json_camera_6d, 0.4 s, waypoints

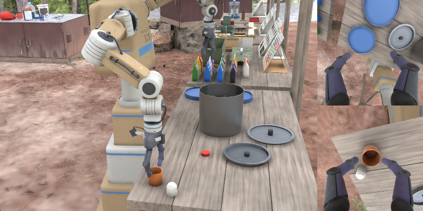R -14 216 1267, 3 93 37, 45 -34 83, 57, tips 0 -37 146, 0 37 147. L 272 -279 1994, 3 93 36, 26 34 -90, 99, tips 0 58 146, 0 -57 147. Base. Camera 722, -3 -93 -36
{"right": {"position": [-0.014, 0.216, 1.267], "rotation": [-0.893, -0.139, 0.428, 0.449, -0.341, 0.826], "gripper": 0.057, "thumb": [0.000, -0.037, 0.146], "index": [0.000, 0.037, 0.147]}, "left": {"position": [0.272, -0.279, 1.994], "rotation": [0.964, -0.119, 0.236, 0.263, 0.342, -0.902], "gripper": 0.099, "thumb": [0.000, 0.058, 0.146], "index": [0.000, -0.057, 0.147]}, "base": [0.000, 0.000, 0.000]}

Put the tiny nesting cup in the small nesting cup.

{"right": {"position": [-0.013, 0.226, 1.272], "rotation": [-0.893, -0.136, 0.430, 0.449, -0.341, 0.826], "gripper": 0.032, "thumb": [0.000, -0.025, 0.144], "index": [0.000, 0.019, 0.144]}, "left": {"position": [0.271, -0.279, 1.995], "rotation": [0.964, -0.119, 0.237, 0.263, 0.341, -0.902], "gripper": 0.099, "thumb": [0.000, 0.058, 0.146], "index": [0.000, -0.058, 0.147]}, "base": [0.000, 0.000, 0.000]}
